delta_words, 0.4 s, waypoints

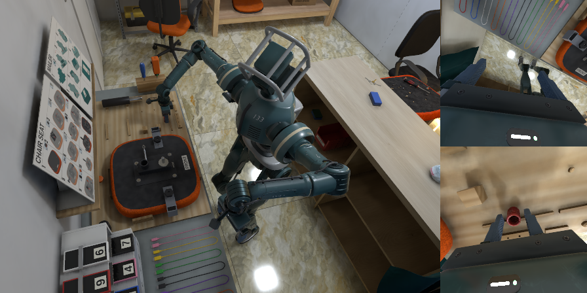R -236 1233 1178, 0 100 1, -29 -1 96, 44. L 98 892 382, 0 100 0, -52 0 85, 110. Base. Camera 1277, 6 78 62, 100 -7 0

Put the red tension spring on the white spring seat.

R right 0 close 40 L right 0 B500500500
